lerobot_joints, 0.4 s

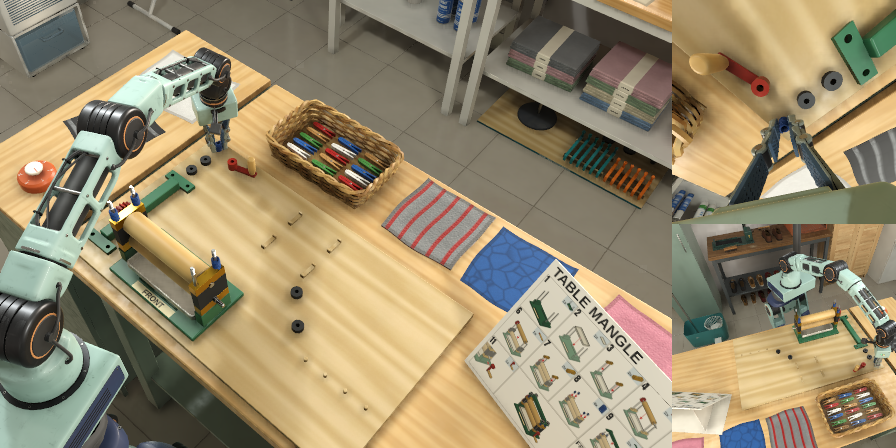R joints -5 68 -6 46 14 59 131, 745 61 43, 12 12 -99, -71 71 0, 16. Torso joints 415. Base. Camera -270 -619 1253, 58 20 -79, 37 -93 3
{"j1.pos": -4.6, "j2.pos": 68.5, "j3.pos": -6.2, "j4.pos": 45.8, "j5.pos": 14.4, "j6.pos": 59.2, "j7.pos": 131.1, "grip.pos": 12, "t1.pos": 414.8, "forward.pos": 0.0, "left.pos": 0.0, "turn_left.pos": 0.0}

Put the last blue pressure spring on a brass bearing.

{"j1.pos": -3.4, "j2.pos": 58.3, "j3.pos": -5.3, "j4.pos": 55.9, "j5.pos": 13.8, "j6.pos": 59.8, "j7.pos": 124.7, "grip.pos": 7, "t1.pos": 414.9, "forward.pos": 0.1, "left.pos": 0.0, "turn_left.pos": 0.0}
